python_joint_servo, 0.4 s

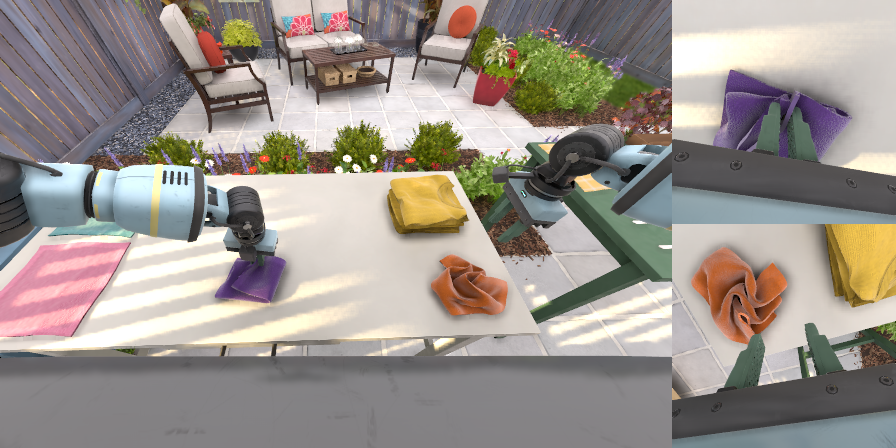R joints 108 66 -93 99 -88 81 -55, 485 -383 940, 1 9 -100, 100 -5 1, 46. L joints 113 33 -122 100 -98 66 66, 468 211 818, 0 14 -99, -5 -99 -14, 10. Torso joints 453. Base. Head 0 52. Camera 161 0 1362, 62 0 -78, 0 -100 0
right.servo_j([1.883, 1.150, -1.628, 1.727, -1.539, 1.413, -0.952])
right.gripper.move(0.046)
left.servo_j([1.967, 0.584, -2.131, 1.751, -1.710, 1.160, 1.156])
left.gripper.move(0.010)
torso.move(0.453)
base.move(0.000, 0.000, 0.000)
head.move(-0.001, 0.899)

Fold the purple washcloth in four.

left.servo_j([1.994, 0.626, -2.098, 1.788, -1.673, 1.156, 1.129])
left.gripper.move(0.007)
head.move(0.001, 0.898)
